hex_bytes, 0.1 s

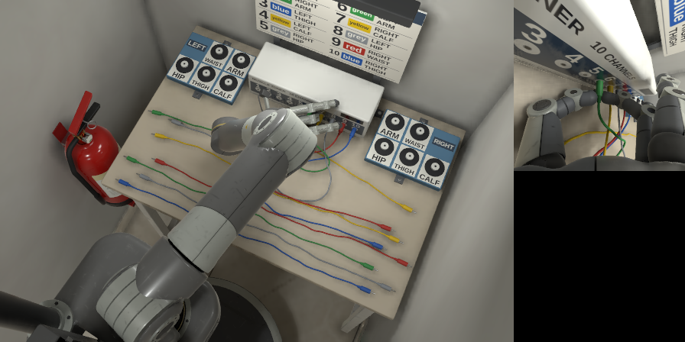R 107 1430 710, 78 47 41, 60 -75 -28, 4, tips 0 -15 156, 30 103 173, 0 12 159, -30 97 175. Base. Camera 1470, -3 93 36, 100 3 0

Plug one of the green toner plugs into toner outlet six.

800800800800800800FFF8008008008007E3809800800800800800800800800800
